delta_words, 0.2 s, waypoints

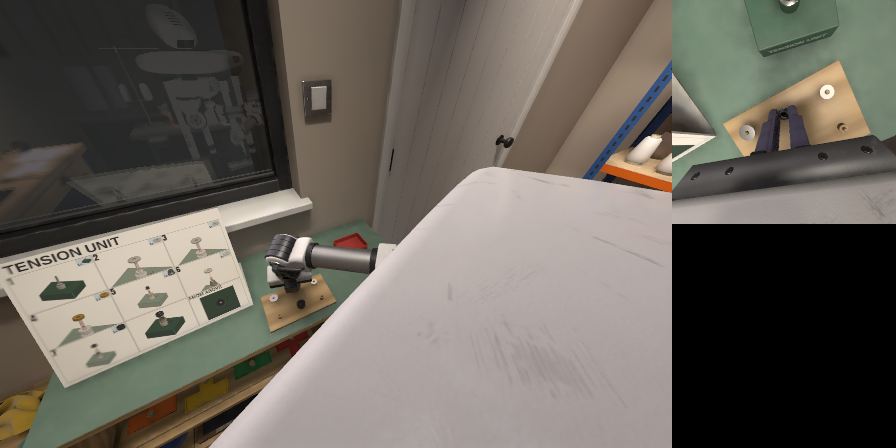R -128 569 412, -6 95 30, 98 -1 20, 14. Base. Camera 609, 0 62 78, 100 0 0

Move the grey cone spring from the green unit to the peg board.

R down 4 close 3 B500500500
